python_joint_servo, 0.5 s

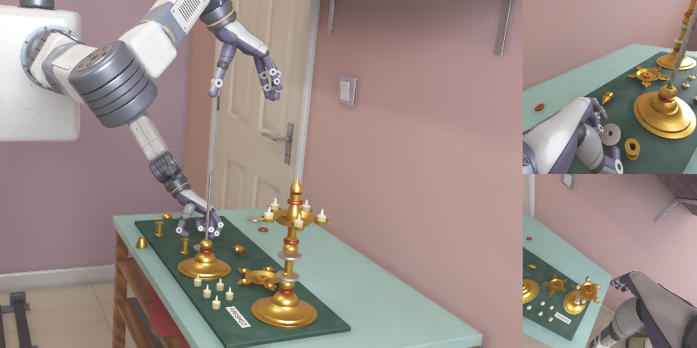R joints 61 87 -23 132 -91 93 -136, 392 -343 1294, 0 0 -100, 100 0 0, 96, tips 15 -12 123, 21 106 124, 4 106 125, -13 107 122, -28 104 102. L joints 64 40 -114 99 9 -21 104, 467 58 843, -15 -41 -90, -94 34 0, 33, tips 15 -13 109, 15 -80 110, 6 -43 74, -10 -41 66, -21 -39 59. Torso joints 824. Base. Camera -83 -1474 1440, 41 88 -24, 91 -40 8
right.servo_j([1.066, 1.516, -0.395, 2.312, -1.590, 1.623, -2.379])
right.gripper.move(0.096)
right.move_thumb(0.015, -0.012, 0.123)
right.move_index(0.021, 0.106, 0.124)
right.move_middle(0.004, 0.106, 0.125)
right.move_ring(-0.013, 0.107, 0.122)
right.move_little(-0.028, 0.104, 0.102)
left.servo_j([1.124, 0.699, -1.993, 1.734, 0.164, -0.373, 1.815])
left.gripper.move(0.033)
left.move_thumb(0.015, -0.013, 0.109)
left.move_index(0.015, -0.080, 0.110)
left.move_middle(0.006, -0.043, 0.074)
left.move_ring(-0.010, -0.041, 0.066)
left.move_little(-0.021, -0.039, 0.059)
torso.move(0.824)
base.move(0.000, 0.000, 0.000)

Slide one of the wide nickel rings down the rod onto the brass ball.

right.servo_j([1.065, 1.516, -0.396, 2.311, -1.591, 1.622, -2.380])
left.servo_j([1.040, 0.646, -1.949, 1.601, 0.129, -0.316, 1.809])
left.gripper.move(0.027)
left.move_thumb(0.016, -0.018, 0.106)
left.move_index(0.016, -0.076, 0.108)
left.move_middle(0.006, -0.043, 0.073)
